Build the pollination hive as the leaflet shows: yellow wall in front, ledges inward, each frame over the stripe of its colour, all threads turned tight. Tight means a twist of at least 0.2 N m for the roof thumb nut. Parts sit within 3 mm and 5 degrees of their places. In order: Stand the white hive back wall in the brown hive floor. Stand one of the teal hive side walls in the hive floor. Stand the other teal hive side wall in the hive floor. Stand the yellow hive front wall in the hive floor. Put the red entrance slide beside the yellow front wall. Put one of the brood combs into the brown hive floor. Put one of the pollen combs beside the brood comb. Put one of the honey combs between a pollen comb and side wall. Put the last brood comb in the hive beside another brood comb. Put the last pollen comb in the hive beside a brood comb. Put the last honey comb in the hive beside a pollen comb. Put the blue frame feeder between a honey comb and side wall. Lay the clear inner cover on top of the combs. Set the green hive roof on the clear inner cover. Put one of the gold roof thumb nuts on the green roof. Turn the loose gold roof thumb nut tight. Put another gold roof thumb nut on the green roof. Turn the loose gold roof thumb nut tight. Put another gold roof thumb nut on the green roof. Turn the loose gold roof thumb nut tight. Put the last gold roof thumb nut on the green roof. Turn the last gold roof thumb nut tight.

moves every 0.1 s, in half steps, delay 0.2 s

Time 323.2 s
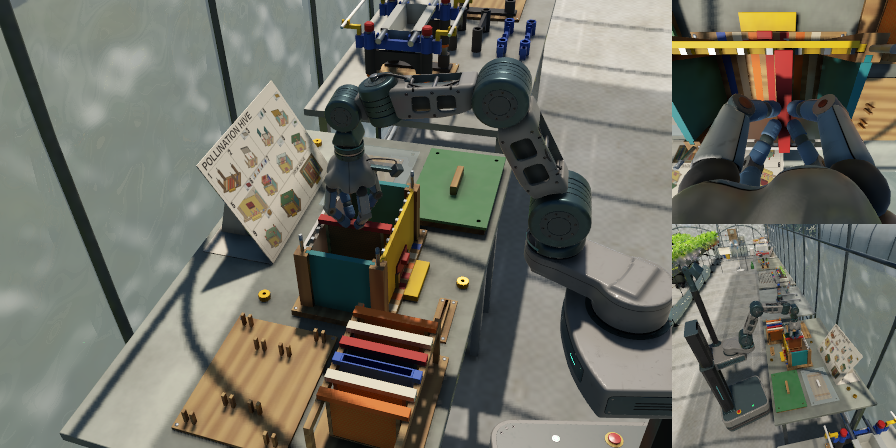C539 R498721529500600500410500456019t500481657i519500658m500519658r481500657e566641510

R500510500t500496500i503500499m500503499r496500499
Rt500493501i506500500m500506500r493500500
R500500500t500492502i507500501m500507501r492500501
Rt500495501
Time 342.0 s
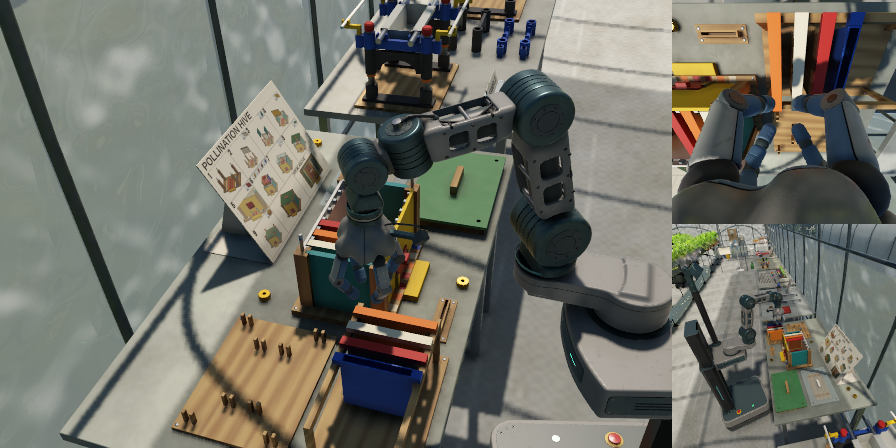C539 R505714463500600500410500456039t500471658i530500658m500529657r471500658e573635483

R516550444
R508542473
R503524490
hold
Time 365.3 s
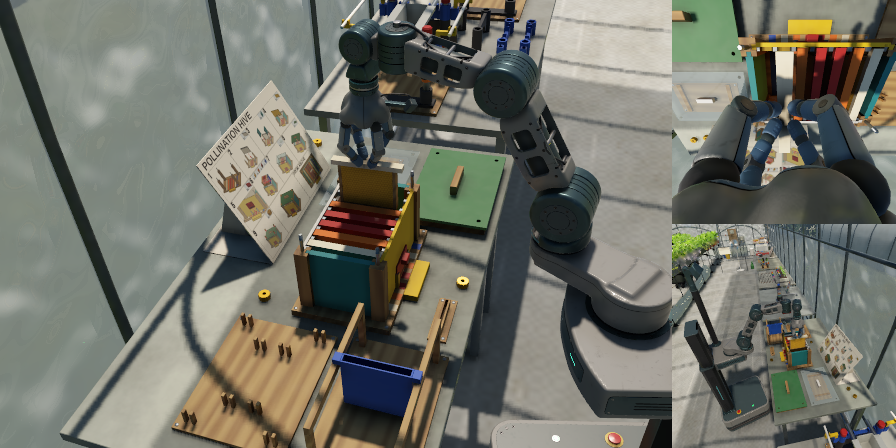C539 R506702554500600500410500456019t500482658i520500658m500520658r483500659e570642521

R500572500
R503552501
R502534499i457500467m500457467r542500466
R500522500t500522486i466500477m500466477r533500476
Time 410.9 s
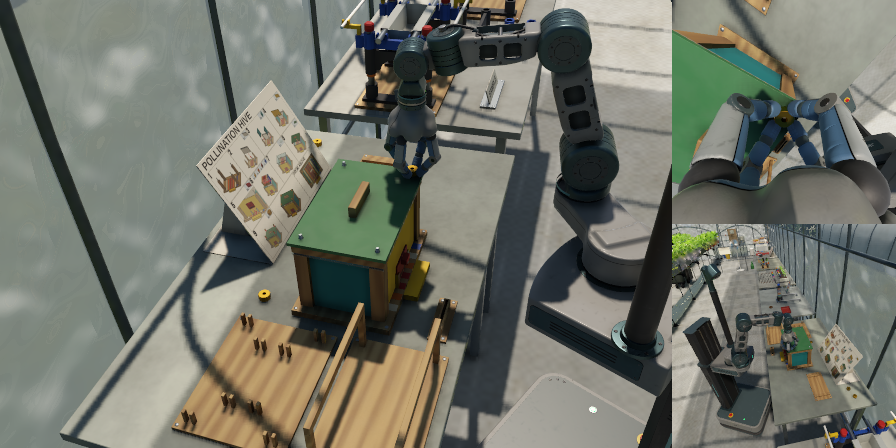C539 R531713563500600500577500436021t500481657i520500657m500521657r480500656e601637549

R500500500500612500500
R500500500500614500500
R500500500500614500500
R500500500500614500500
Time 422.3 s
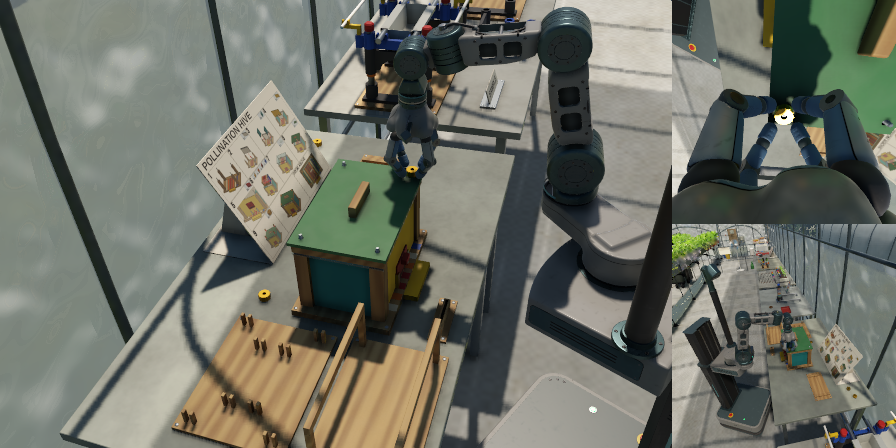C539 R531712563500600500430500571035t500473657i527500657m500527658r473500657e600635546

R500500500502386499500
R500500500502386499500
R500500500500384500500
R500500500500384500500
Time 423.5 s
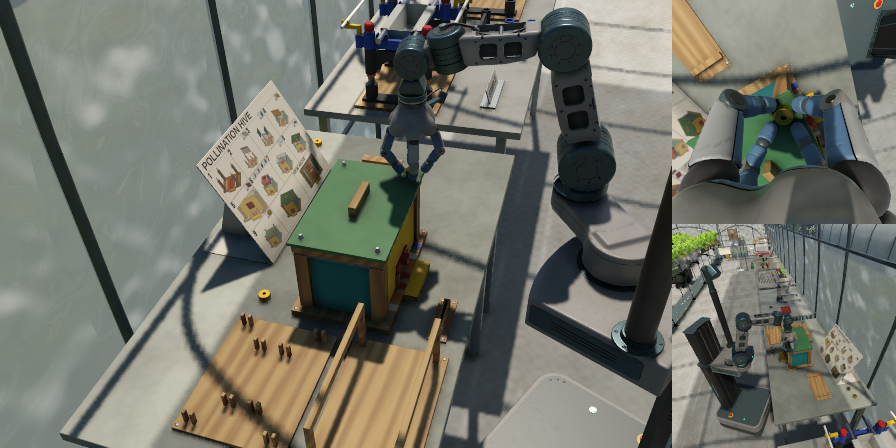C539 R531712563500600500518500402035t500473657i527500657m500527658r473500657e601636549

R501500502500396500500t500511501i488500500m500488500r512500500
R500500500500416500500
R500500500500446500500t500512500i488500500m500487500r512500500
R502498499500476500500t500501498i497500498m500496497r503500498
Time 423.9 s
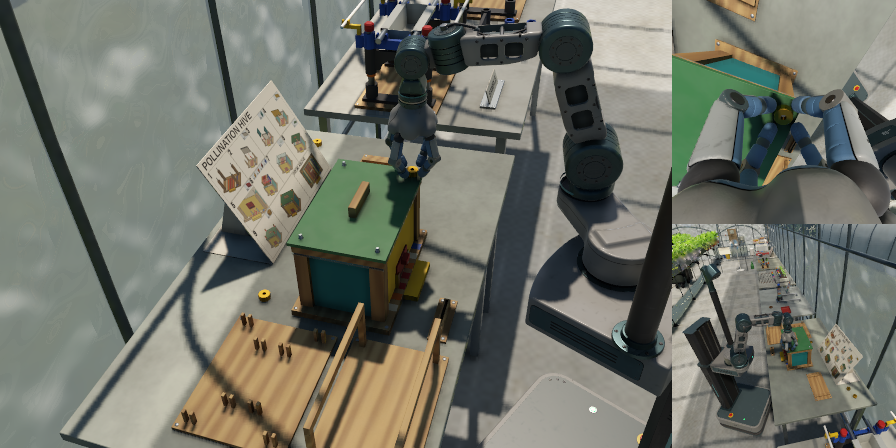C539 R531712563500600500582500443026t500478658i523500658m500523658r477500658e601637550

R500502500500494500500t500506495i491500494m500489493r510500493
R500502500t500510493i484500490m500483489r517500489
Rt500508496i488500493m500487493r512500493
Ri489500494m500488494
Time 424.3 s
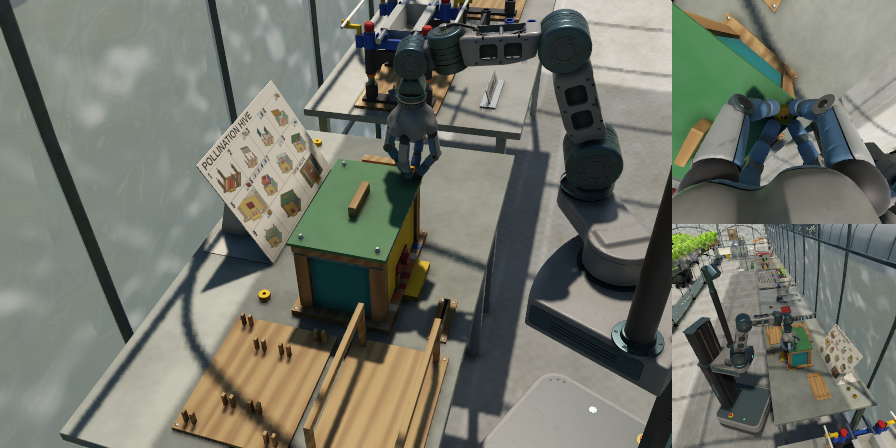C539 R531713563500600500591500458021t500480657i520500658m500520658r480500657e601637550

R500498500500504500500t500509496i486500493m500485492r514500493
R500498500500526500500t500515491i476500486m500475485r524500486
R500498500500552500500t500519489i471500482m500470481r529500482
R500498500500582500500r529500482
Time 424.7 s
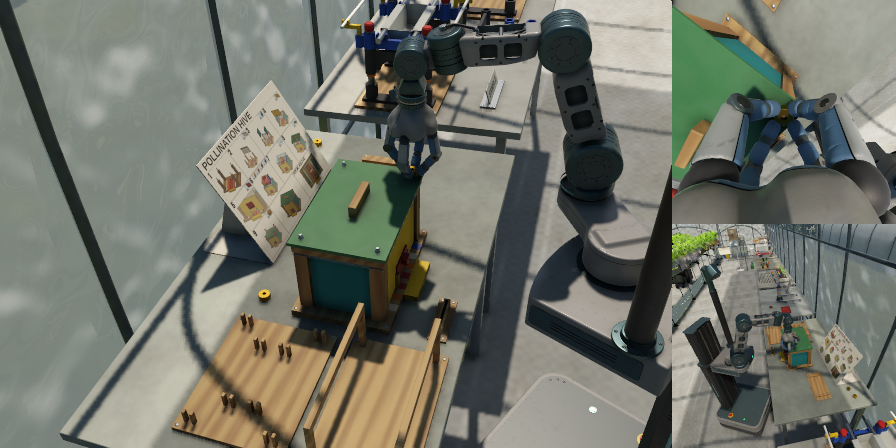C539 R531713563500600500587500451020t500480657i520500657m500520657r480500657e601637550

R500498500500604500500t500521488i468500478m500466477r533500478
R500498500500612500500t500523486i464500474m500463473r536500474
R500498500500614500500t500525484i461500470m500460469r539500470
R500504500499614498500t500520487i468500475m500467474r532500475
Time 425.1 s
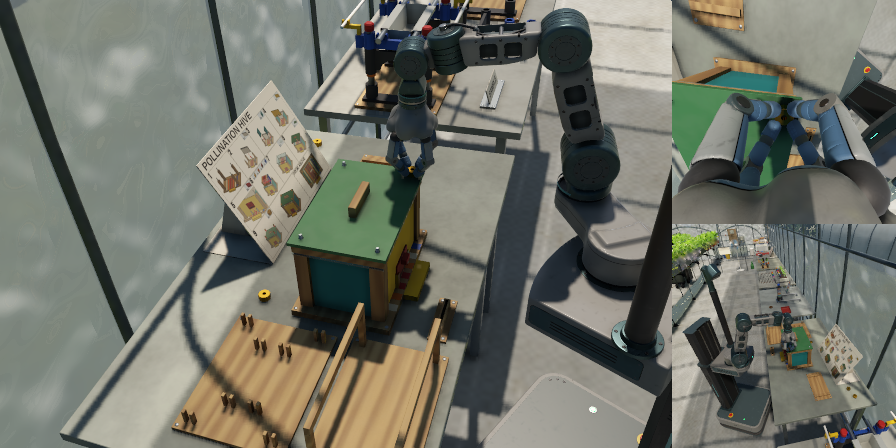C539 R531712563499600500536500407008t500486653i514500654m500514654r486500654e601636549

R500504500499614498500i467500475e498502501
R500504500500616500500
R500504500500616500500
R500504500499614498500
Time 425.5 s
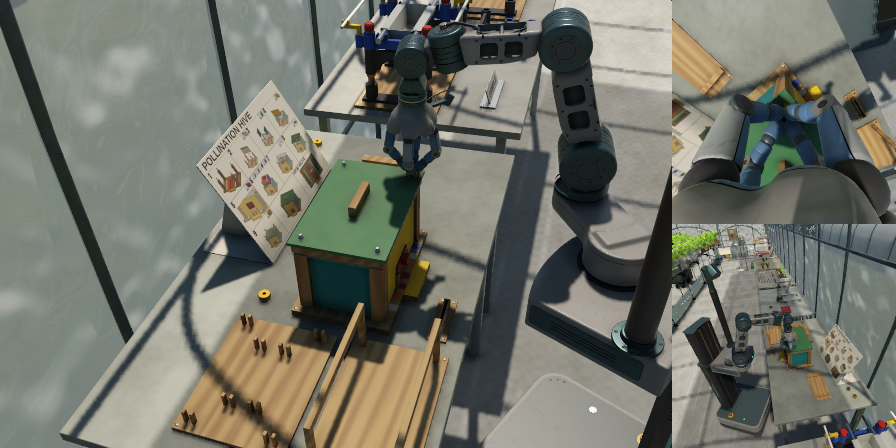C539 R531712563499600500455500411008t500486653i514500654m500514654r486500654e601636549

R500504500499614498500
R500504500500614500500
R500504500500616500500
R500504500499616498500
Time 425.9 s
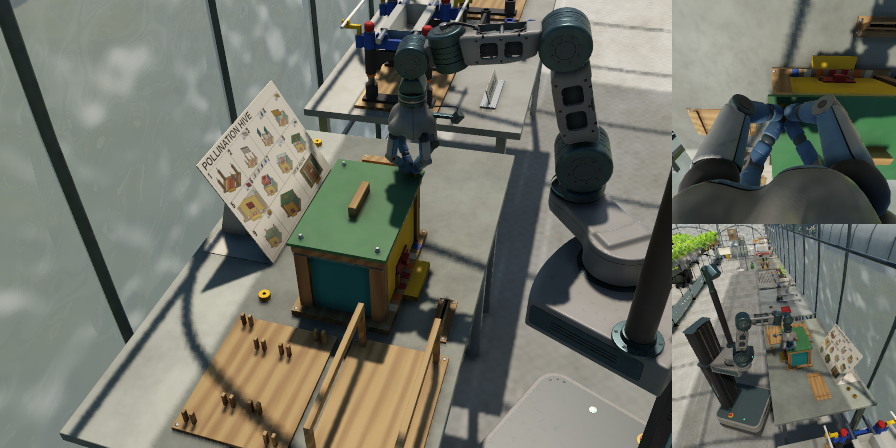C539 R531712563500600500403500474008t500486653i514500654m500514654r486500654e601635547

R500504500499614498500e498500501
R500504500500614500500
R500504500500614500500
R500504500500614500500
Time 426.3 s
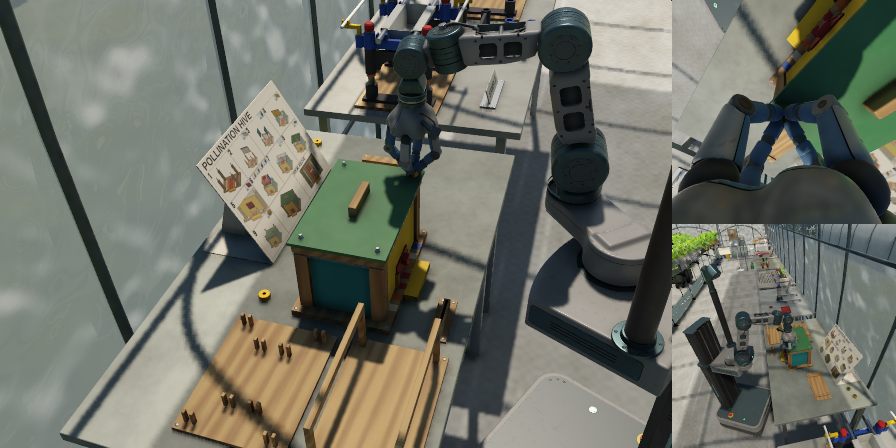C539 R531712563500600500416500555008t500486653i514500654m500514654r486500654e601635547

R500504500498614501500
R501504502498616501500
R500504500500616500500
R500504500500614500500
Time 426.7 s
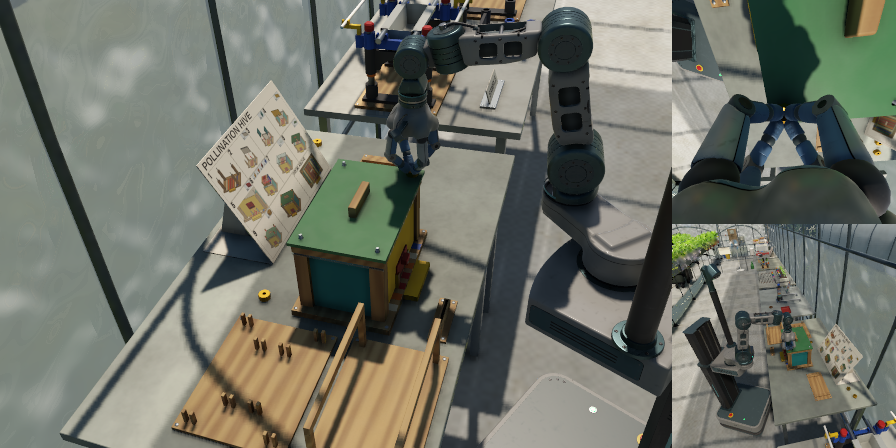C539 R531712563500600500485500599008t500486653i514500654m500514654r486500654e600634545

R501504502500614500500
R501504502500614500500e497500497
R501504502500616500500
R501504502498616501500
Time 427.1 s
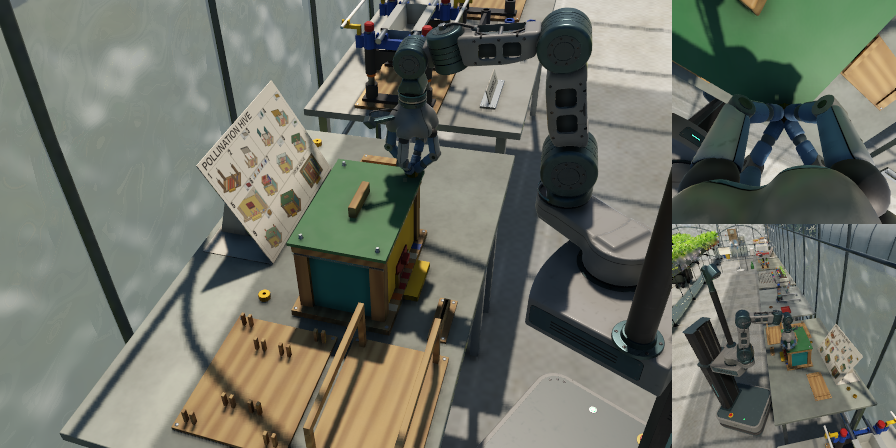C539 R531712563500600500564500577008t500486653i514500654m500514654r486500654e599634543

R501504502500612500500i468500475
R500504500500594500500t500513492i477500483m500476483r523500484
R501504502500566500500t500498500i497500497m500496497r503500497
R501502502500514500500t500488504i512500503m500512503r488500503
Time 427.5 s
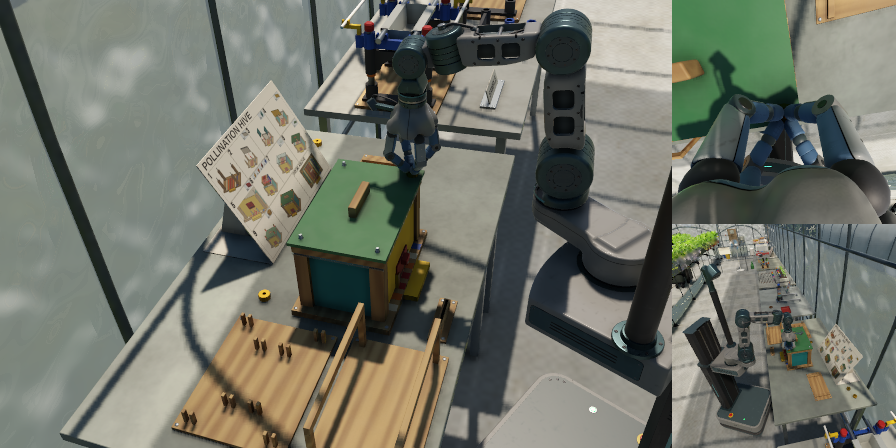C539 R531712563500600500600500509008t500486653i514500654m500514654r486500654e599634541

R501502502500464500500t500485505i515500504m500515504r485500504
R500502500500422500500t500484505i516500505m500517505r484500505
R500502500500398500500t500493502i508500502r491500503
R500500500500388500500t500499500i502500501m500503501r497500501
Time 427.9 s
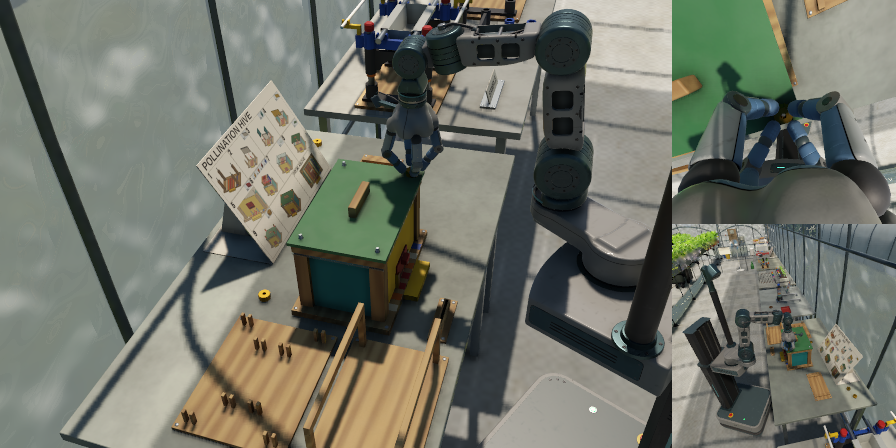C539 R531712563500600500597500526034t500473658i526500657m500526657r474500657e599634542

R500500500500388500500m500499500r501500500
R500500500500388500500t500502499i499500500m500498499
R500498500500388500500
R500498500500388500500t500501500e506502515
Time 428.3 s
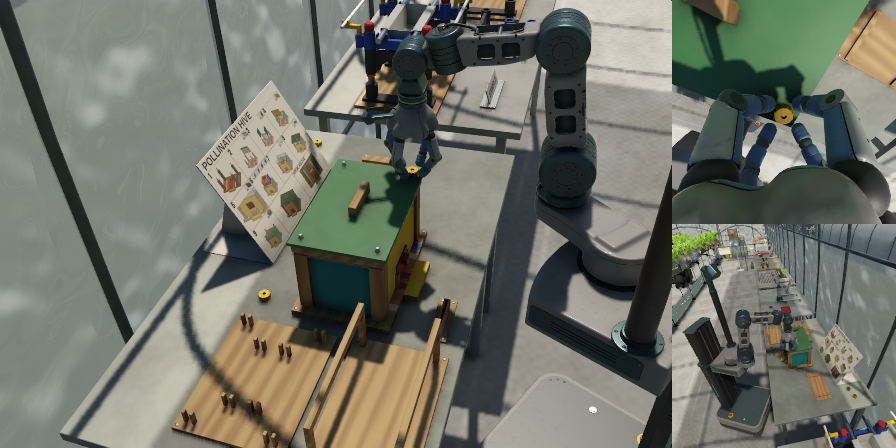C539 R531712563500600500547500588038t500472658i528500658m500528658r472500658e599634543

R500500500500388500500
R501500502500388500500
R500500500500388500500
R499500498500388500500
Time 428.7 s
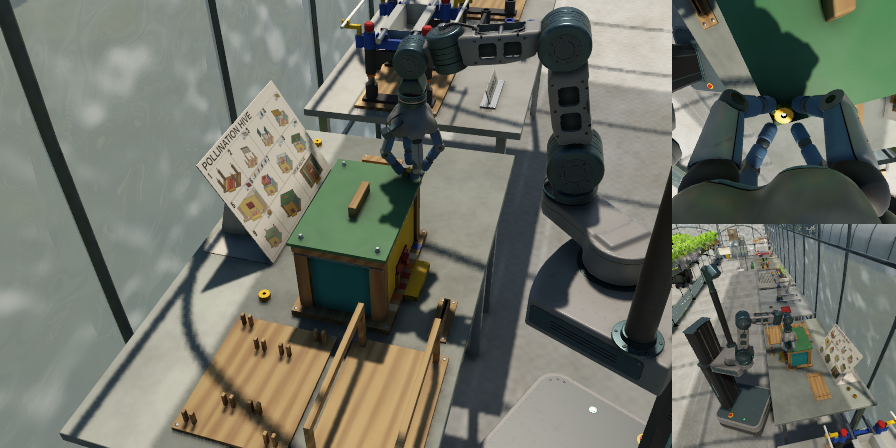C539 R531712563500600500467500594036t500473658i528500658m500528657r473500658e600635546

R500500500500388500500
R500500500500388500500
R500500500499390498500
R500500500499390498500
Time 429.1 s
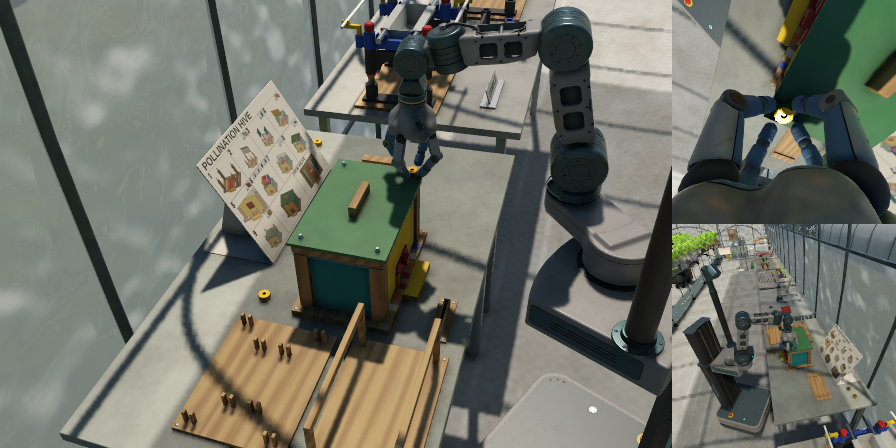C539 R531712563500600500408500540036t500473658i528500658m500528657r473500658e601635547

R500500500500388500500
R503498501500388500500
R502498499500388500500
R500500500500388500500
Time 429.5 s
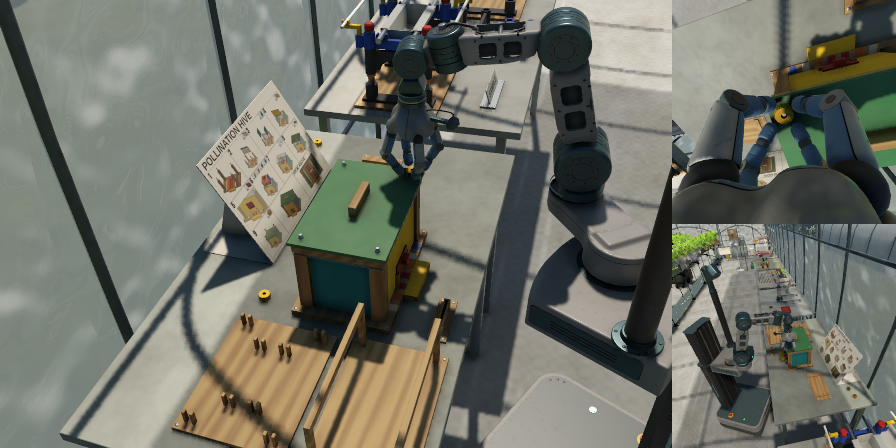C539 R531712563500600500408500460036t500473658i528500658m500528657r473500658e601635548

R498500501500388500500
R500500500500388500500
R500500500501392502500t500506500i493500500m500494500r506500500
R500498500501410502500t500512500i487500500m500488500r512500500
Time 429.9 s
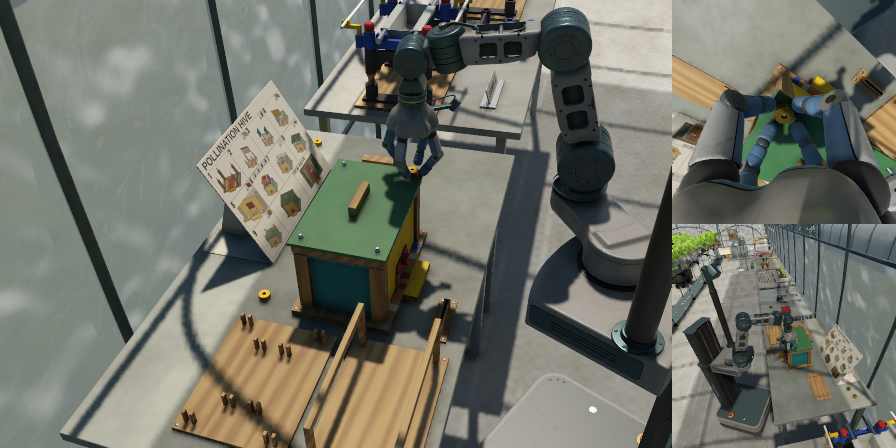C539 R531712563500600500467500406036t500473658i528500658m500528657r473500658e601636548

R500498500500432500500t500513500i487500500r512500500
R500500500500462500500t500506500m500491500
R500502500500486500500t500505497i492500495m500493496r508500496
hold
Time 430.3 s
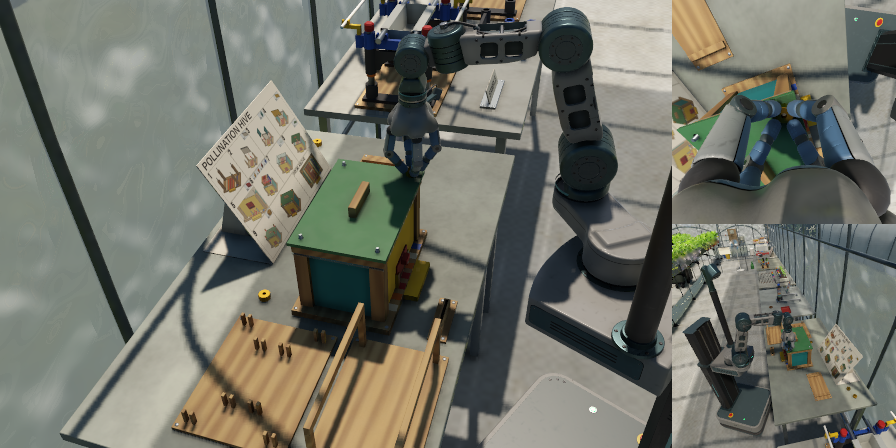C539 R531711563500600500517500401018t500482659i519500659m500519658r481500659e601636549

Rr507500495
R500504500500508500500t500505498i493500497m500494497r507500496
R500504500500536500500i493500498m500494498r507500498
R500504500499568498500t500505498i492500497m500493497r508500497e499504503
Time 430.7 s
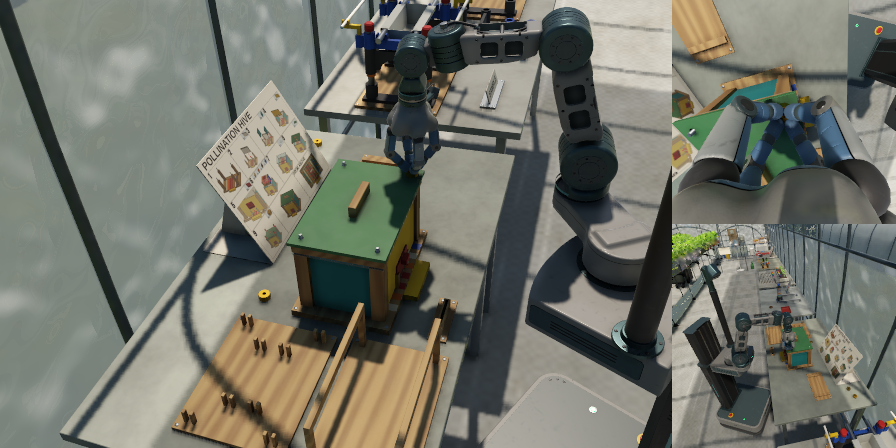C539 R531711563500600500517500401009t500486656i514500655m500514655r486500655e601636549

R500504500499592498500t500505498i491500496m500492496r509500496
R500504500500606500500i489500495m500490496r510500495
R500504500500614500500t500506497i488500494m500489495r511500494
R500504500500616500500t500507496i487500493m500488494r512500493
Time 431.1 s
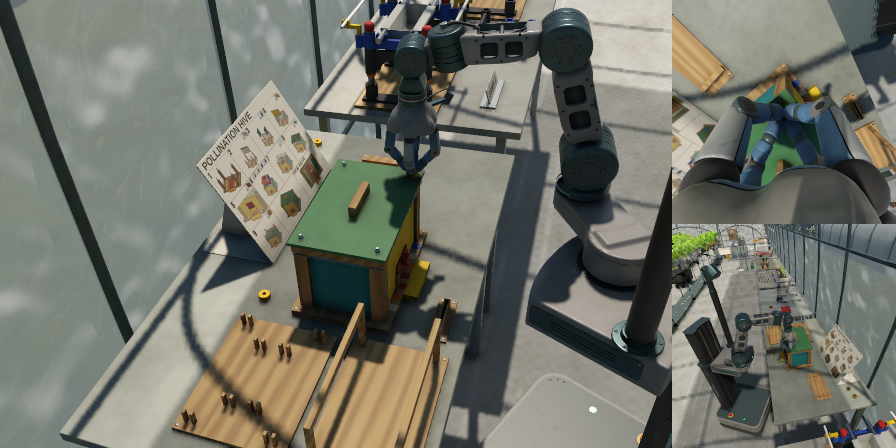C539 R531711563500600500459500409008t500487656i513500656m500514655r486500656e601636549

R500504500500614500500t500508496i486500493m500487493r514500493
R500504500500614500500t500509495i485500492m500486492r515500492
R500504500500614500500i484500491m500485491r516500491
R500504500499612498500t500510494i483500490m500484490r517500490
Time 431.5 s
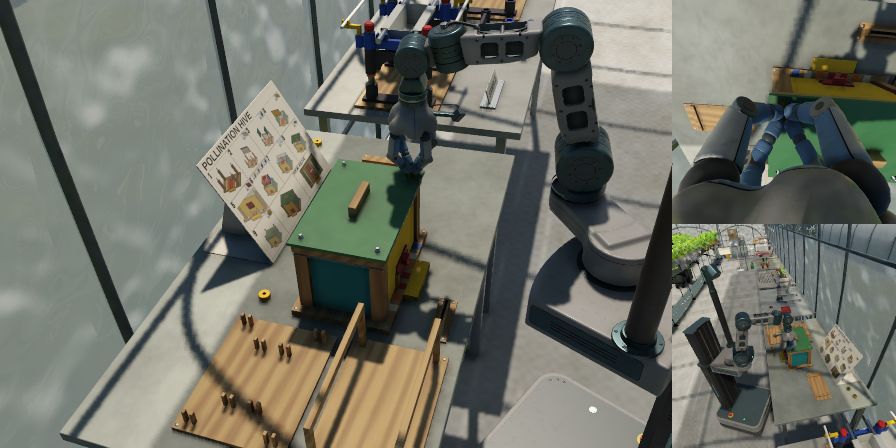C539 R531711563500600500405500468008t500487656i513500656m500514656r487500656e601635547

R500504500500604500500t500511494i482500489m500483490r518500489e497500503
R501504502500592500500t500512493i481500488m500481489r519500488
R501504502498574501500i480500488m500480488r520500488
R501504502498560501500t500513493i478500487r521500487
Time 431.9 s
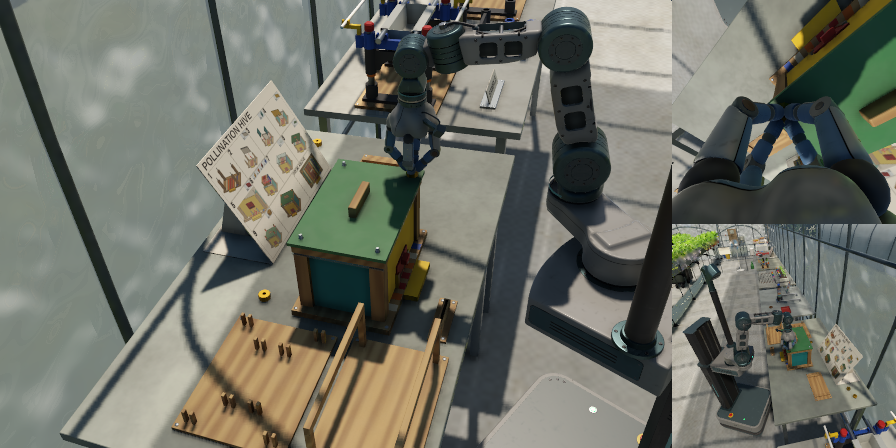C539 R531711563500600501408500540008t500487656i513500656m500514656r487500656e601635547

R501504502500554500500t500514492i477500486m500478487r522500486
R501504502500554500500i476500485m500477486r523500485
R501504502499554498500t500515491i475500484m500476485r524500484
R501504502499554498500t500516490i474500483m500475484r525500483
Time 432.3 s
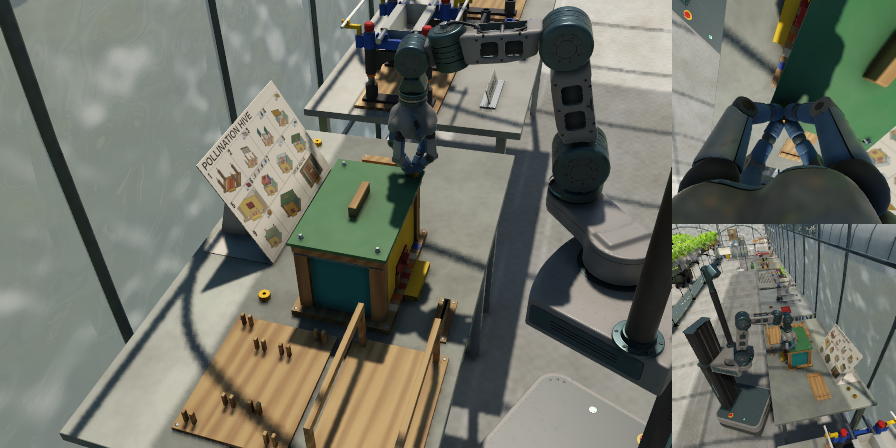C539 R531711563500600500431500573008t500487656i513500656m500514656r487500656e601635547

R501504502500554500500t500517490i473500482m500474483r526500482
R501504502500554500500i472500481m500473482r527500481
R501504502500554500500t500518489i471500480m500472481r528500481
R501504502499554498500t500519488i470500479m500471480r529500479
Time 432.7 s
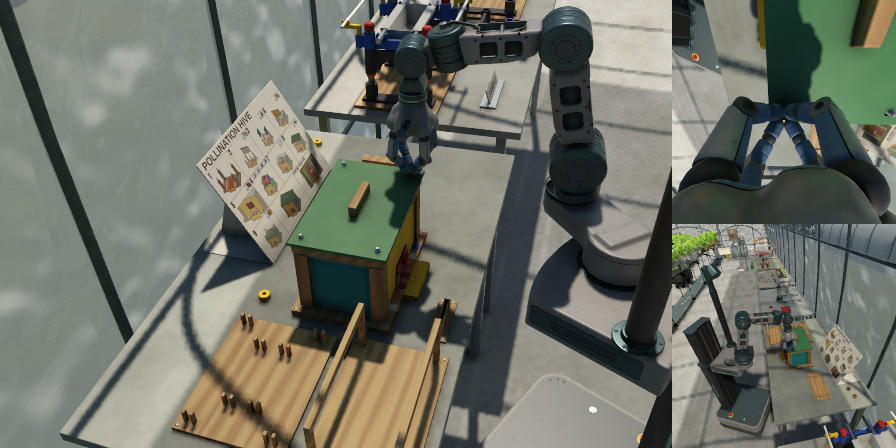C539 R531711563499600500462500593008t500487656i513500656m500514656r487500656e601634546

R501504502499554498500
R501504502500556500500t500520487i469500477m500470478r531500477
R501504502500556500500t500521486i468500476m500469477r532500476
R501504502500552500500i467500475m500468476r533500476
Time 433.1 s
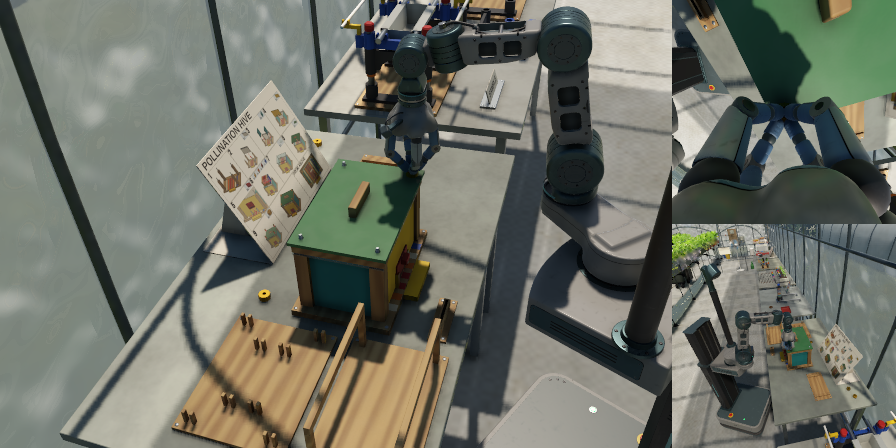C539 R531711563500600500498500600007t500487656i513500656m500513656r487500656e600634545

R501504502500542500500t500522485i466500474m500467475r533500474
R501504502500530500500t500523485i465500473m500466474r534500474
R500500500500496500500t500523484i465500472m500465473r535500472
Rt500524484i464500471m500465472r536500472
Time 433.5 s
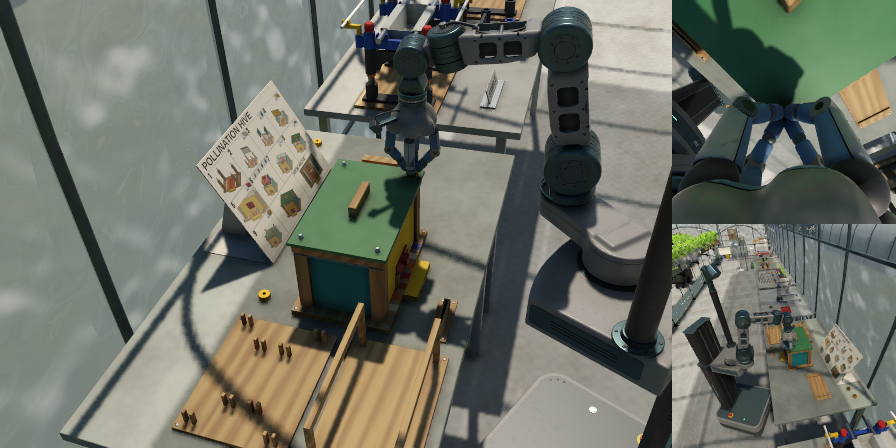C539 R531711563500600500525500597007t500487656i513500656m500513656r487500656e600634545

Rt500525483i463500470m500464471r537500470
Ri462500469m500463470
hold
R500500500500502500500
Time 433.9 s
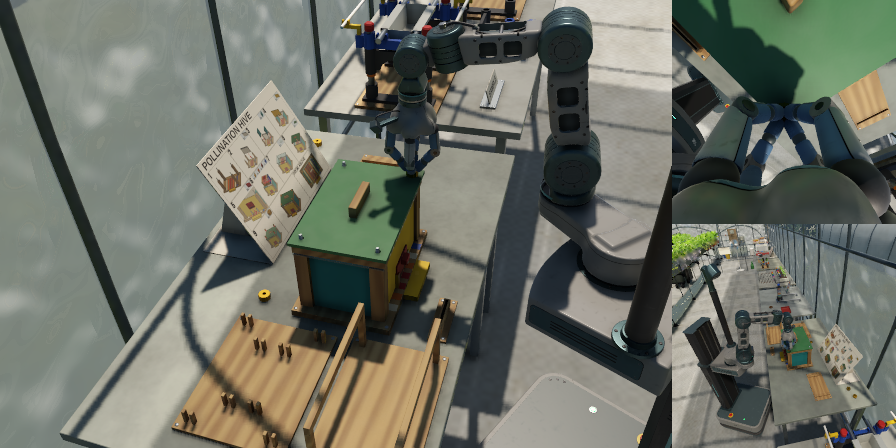C539 R531711563500600500520500598007t500487656i513500656m500513656r487500656e600634545

R500500500500510500500
R500500500500520500500
R500500500500528500500
R500500500500530500500
R500500500500522500500
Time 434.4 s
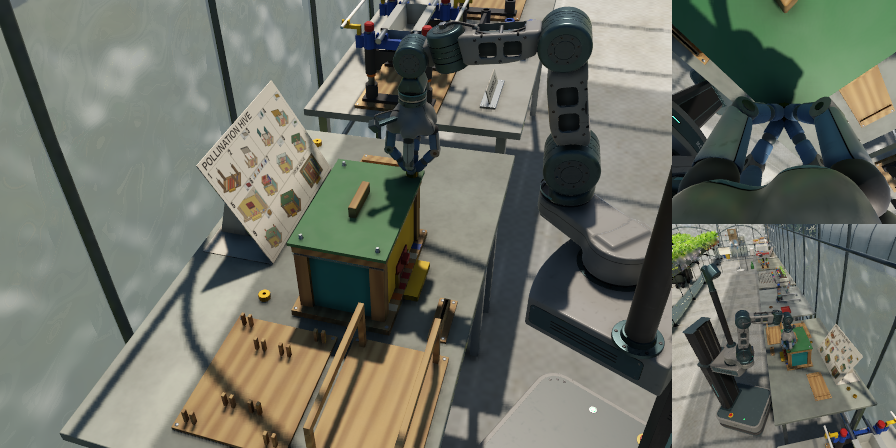C539 R531711563500600500528500596007t500487656i513500656m500513656r487500656e600634544

hold
hold
hold
hold
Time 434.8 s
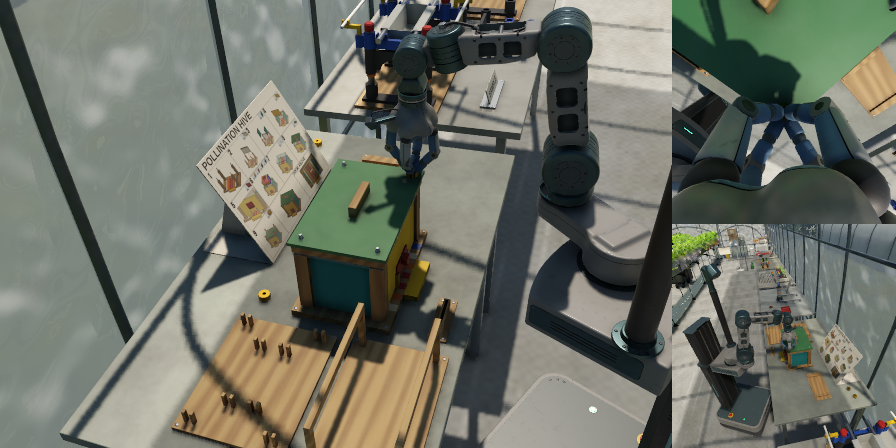C539 R531711563500600500538500592007t500487656i513500656m500514656r487500656e600634544

R500502500
R500504500
hold
hold
R500500500500500500500
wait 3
Rt500524484i464500471m500464472r536500471
Rt500514491i476500483m500477483r524500483
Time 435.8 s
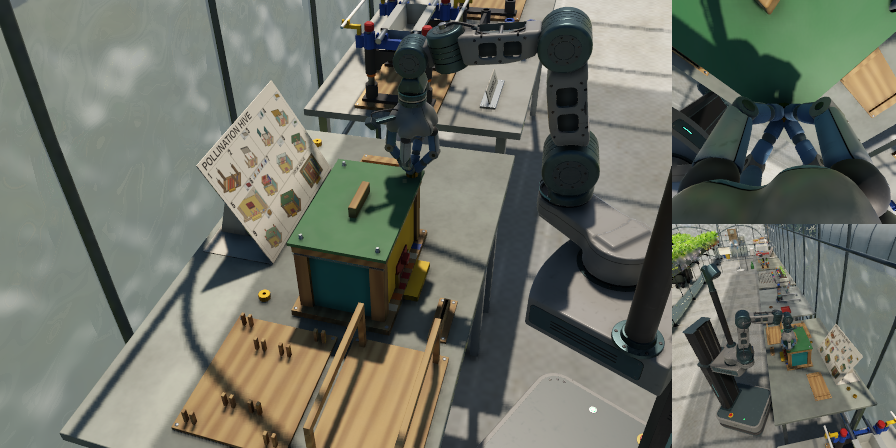C539 R531711563500600500537500593007t500487656i513500656m500514656r487500656e600634544

Rt500497499i499500497m500498497r502500497
Rt500487501i512500501m500512501r488500501
Rt500485502i514500502m500514502r486500502
Rt500488503i514500503m500514503r486500503
Rt500496502i506500502m500506502r494500502
Rt500500501
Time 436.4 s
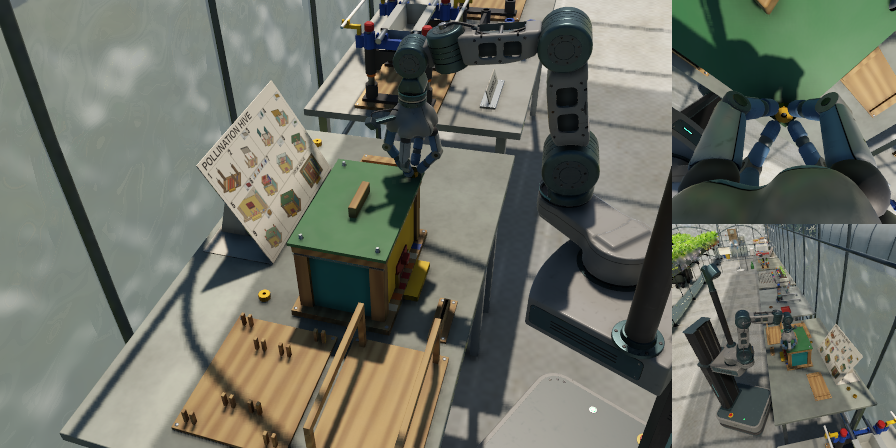C539 R531711563500600500538500593032t500474657i525500657m500525657r475500657e600634544

R500498500t500498500i503500500m500503500r497500500
R500490500500502500500
R500478500500504500500
R500462500
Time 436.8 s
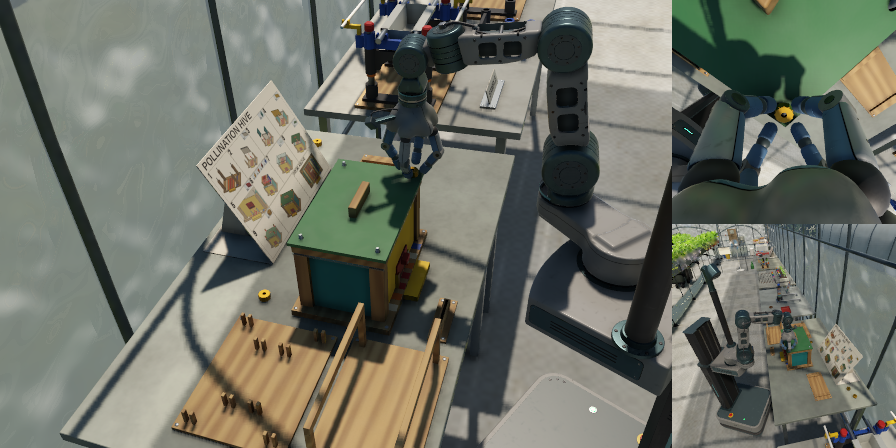C539 R531710563500600500539500592038t500472658i528500658m500528657r472500658e600634544

R500454500
R500460500
R500474500
R500488500
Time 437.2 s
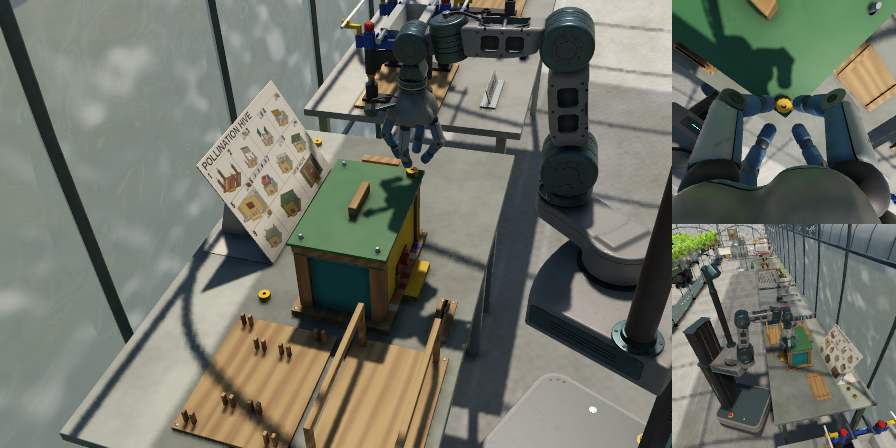C539 R531702563499600500540500592040t500471658i529500658m500530657r471500657e601634543

hold
hold
hold
B505500499
B516500498
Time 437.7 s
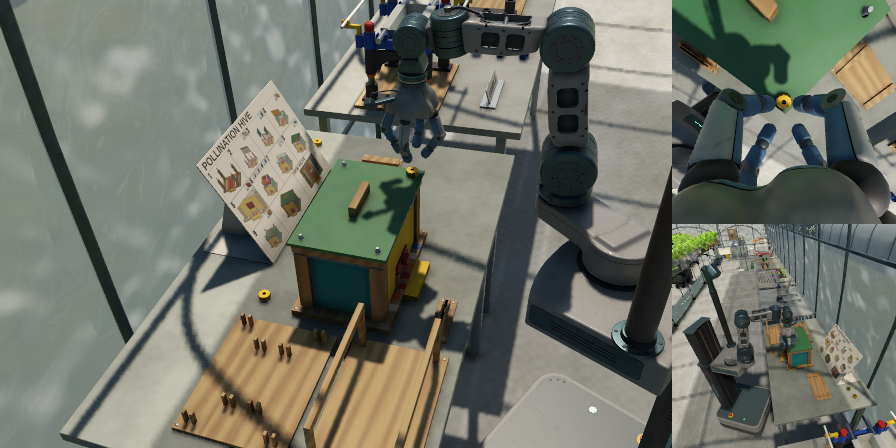C539 R531701563500600500540500592040t500471658i529500658m500530657r471500657e601634543

B530500496
B542500493
B551499491
B557499491
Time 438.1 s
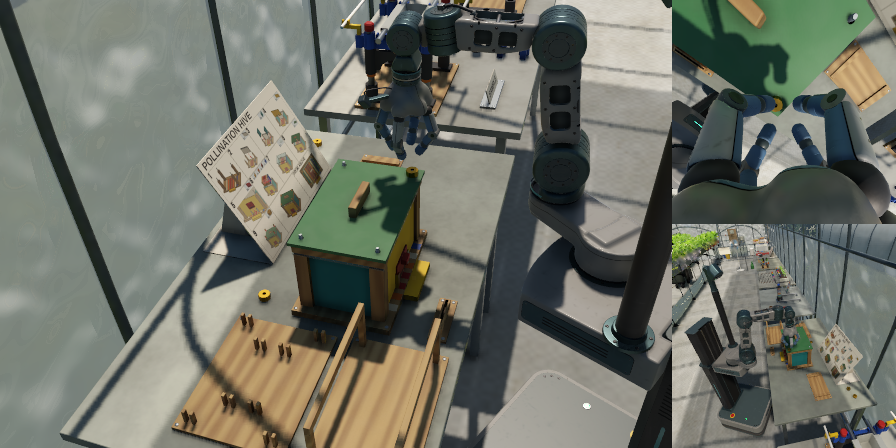C539 R525700570500600501540500592040t500471658i529500658m500530657r471500657e592634552

B559499493
B557500494
B551500494
B543500494
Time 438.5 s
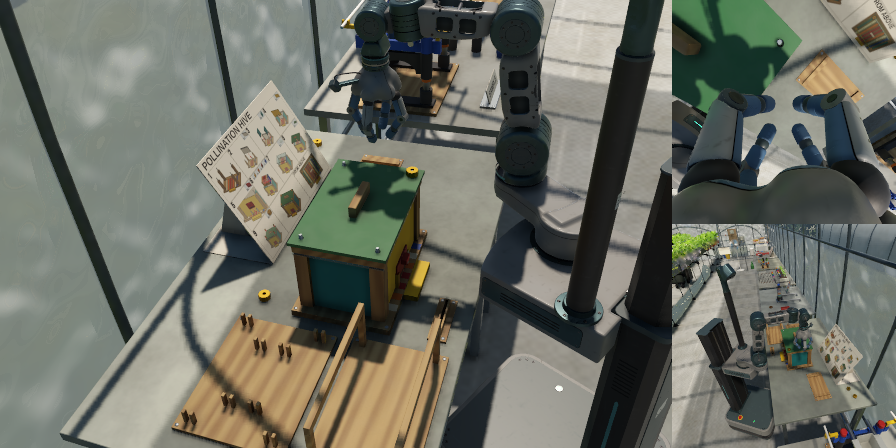C539 R509701591500600500543500591040t500471658i529500658m500530657r471500657e576634571

B531500495
B517500498
R503498497500500500500
hold
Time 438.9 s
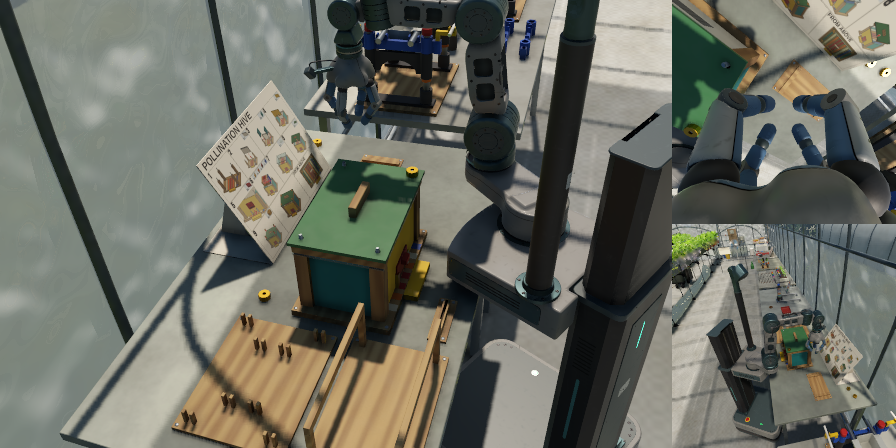C539 R498701605500600500544500590040t500471658i529500658m500530657r471500657e566634582

hold
hold
hold
hold
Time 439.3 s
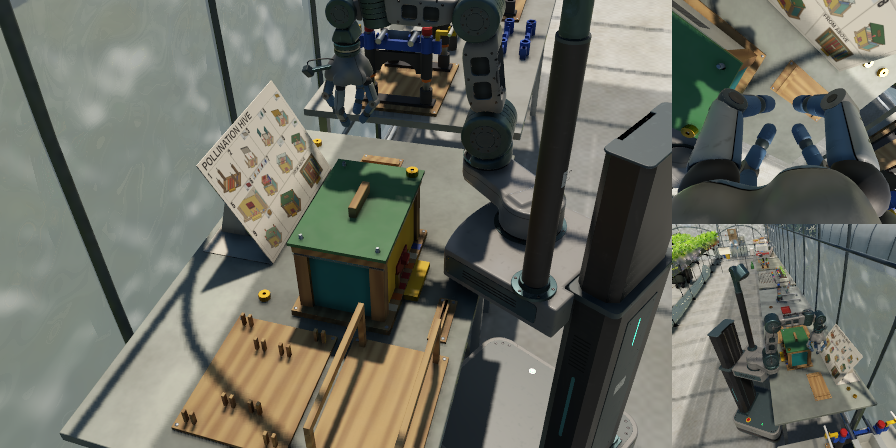C539 R498701605500600500544500590040t500471658i529500658m500530657r471500657e566634582

R495508515500488500500t500499500i501500500m500501500r499500500 B500500500
R489516531500472500500
R481528553500452500500t500499500
R475538571500436500500
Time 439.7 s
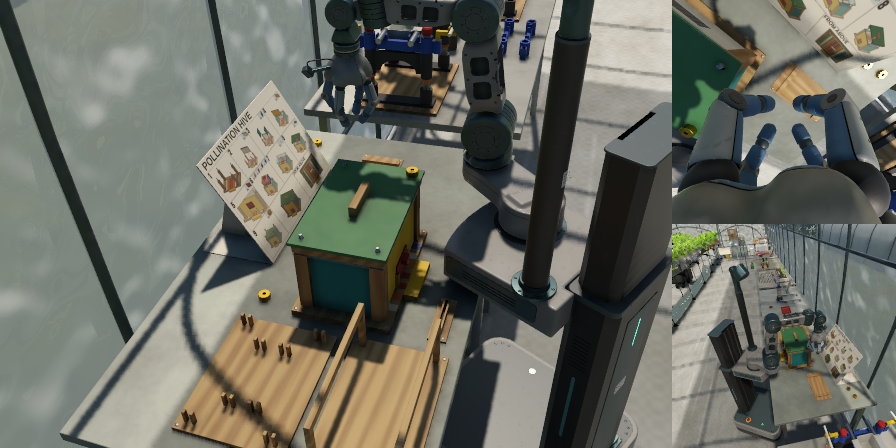C539 R497702607500600500538500592041t500470658i530500658m500530657r470500657e564634583

R471544583500430500500
R469546588498428501500
R469548588499428503500
R469550588501426502500
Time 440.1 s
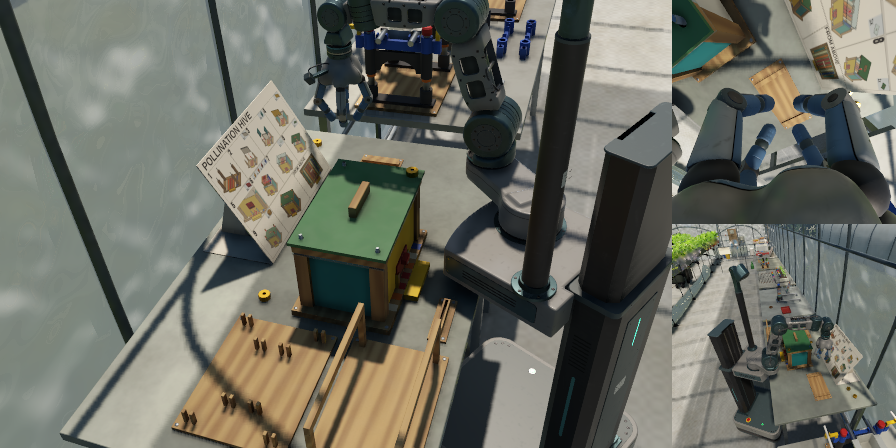C539 R492710622501600499493501600042t500470658i530500658m500530657r470500658e554639592

R469550588501426502500
R466550587499424503500
R466554585500420504500
R466558581500418504500
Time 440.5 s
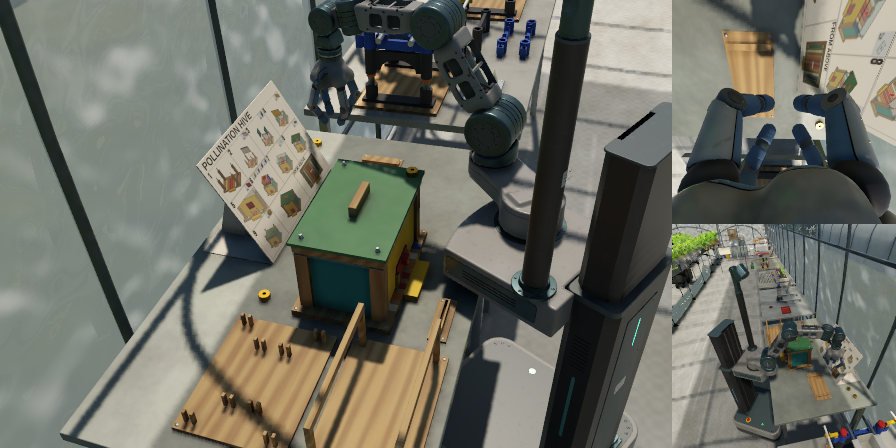C539 R485720641500600498443502582042t500470658i530500658m500531657r470500658e544649605

R466560575500414504500
R464562566500412504500
R468558550500420506500
R474550532500432504500
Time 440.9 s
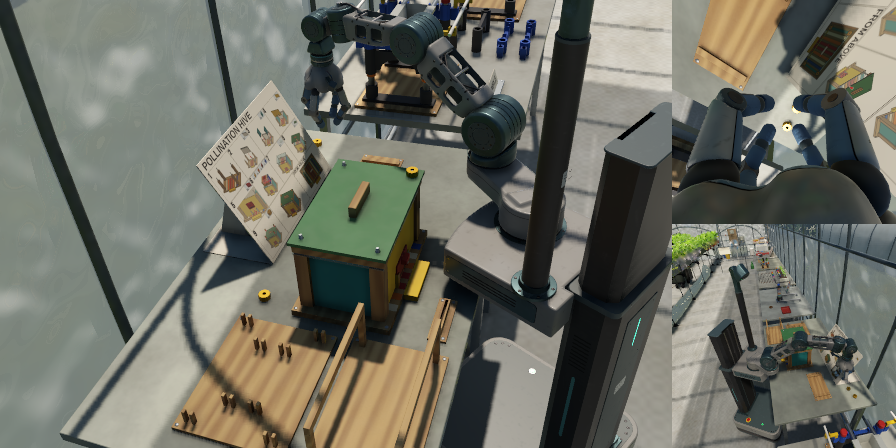C539 R478733657500600496406501534042t500470658i530500658m500531657r470500658e534666617

R475544523500438504500
R476546514500442504500
R481546506500446504500e470534495
R486544502500448504500e477538496
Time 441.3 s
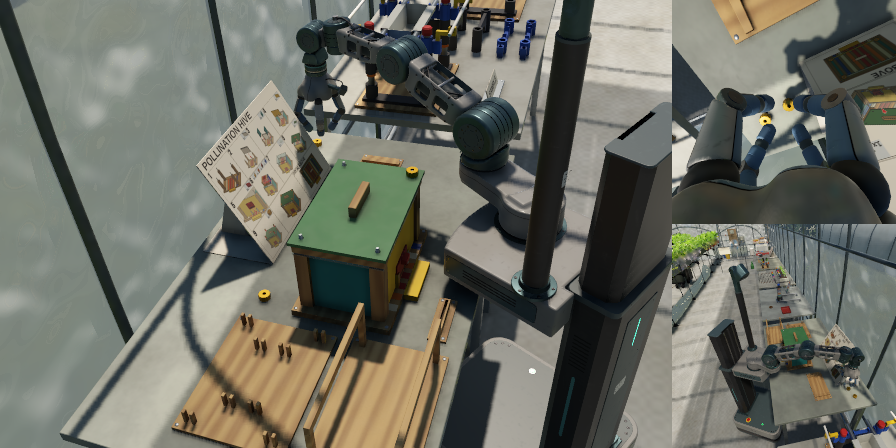C539 R473744664499600495401498484042t500470658i530500658m500531657r470500658e527679621

R486542497500454504500e478528489
R488538498499464503500e488522492
R495522498501480502500e495514504
R499508503e500508506
